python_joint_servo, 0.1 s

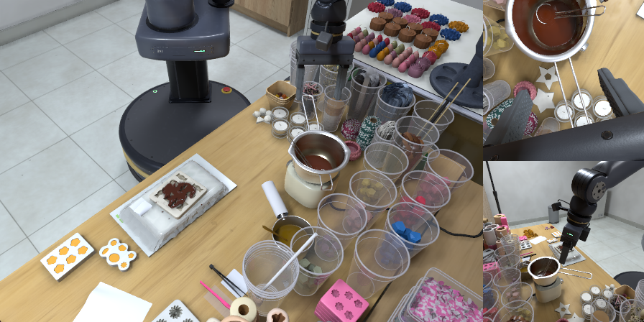R joints -44 47 68 -13 55 51, 505 371 235, 26 -1 -97, -1 -100 0, 75. Torso joints 337. Camera 1127 172 730, -66 3 -75, 4 100 1
arm.servo_j([-0.762, 0.826, 1.183, -0.224, 0.958, 0.886])
arm.gripper.move(0.075)
torso.move(0.337)

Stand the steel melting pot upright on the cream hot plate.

arm.servo_j([-0.762, 0.809, 1.175, -0.220, 0.985, 0.880])
